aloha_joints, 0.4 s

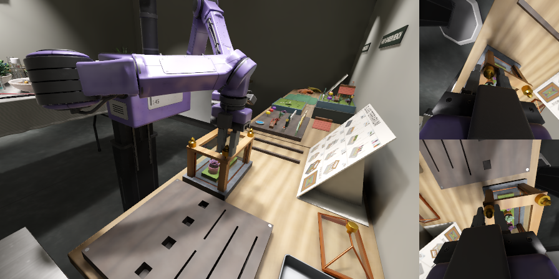R joints 103 40 87 101 -42 -114 -172, 492 -135 142, 0 -1 -100, -100 -2 0, 24. L joints 168 -4 32 122 10 -53 161, 367 64 131, 0 0 -100, 93 36 0, 38. Torso joints 747. Base. Camera 689 -560 392, -47 77 -43, 84 54 7
[2.935, -0.066, 0.560, 2.137, 0.169, -0.929, 2.802, 0.40, 1.790, 0.705, 1.517, 1.770, -0.734, -1.994, -3.006, 0.25, 0.747, 0.000, 0.000, 0.000]

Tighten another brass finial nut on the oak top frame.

[2.932, -0.069, 0.561, 2.135, 0.169, -0.928, 2.802, 0.00, 1.754, 0.709, 1.529, 1.777, -0.769, -1.984, -3.008, 0.01, 0.747, 0.000, 0.000, 0.000]
